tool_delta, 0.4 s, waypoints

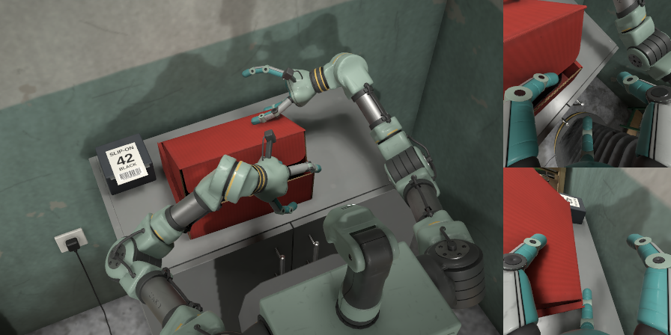R -13 1150 1109, -91 41 -1, 4 13 99, 130, tips 0 -73 147, 63 36 147, -63 37 147. L 68 1129 847, 56 67 49, 77 -64 0, 99, tips 0 58 146, 48 -29 147, -50 -29 146. Base. Camera 1302, -2 79 62, 100 2 0

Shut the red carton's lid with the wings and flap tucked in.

R499500500500500499500t500501499i500500500m500500499 L502495505500500500503t500500500i505496499m500500500 B500500500
